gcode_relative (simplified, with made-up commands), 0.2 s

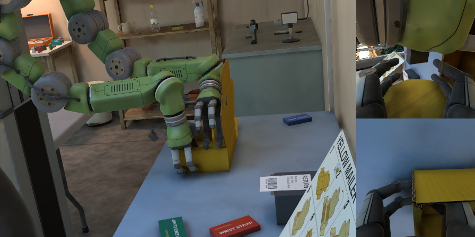R 470 -113 10, 13 5 -99, 0 100 5, 5, tips 18 -11 127, 18 10 127, -18 10 128, -18 -11 128. L 539 -141 124, 4 -85 -53, 4 53 -85, 70, tips 18 43 145, 18 -43 146, -18 -43 145, -18 44 145. Base. Camera 766 -1410 594, -22 93 -30, 97 19 -13

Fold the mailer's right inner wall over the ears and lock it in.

T1 G91 G1 X-0.2 Y-0.1 Z0.3 A0.0 B0.0 C0.0 S0.0
T1 M100 (thumb) -0.1 -8.7 5.1
T1 M100 (index) 0.0 13.9 11.0
T1 M100 (middle) 0.0 15.0 12.5
T1 M100 (ring) 0.0 -16.0 12.5
T2 G91 G1 X0.1 Y1.7 Z-5.3
T2 M100 (ring) 0.0 -1.4 0.9
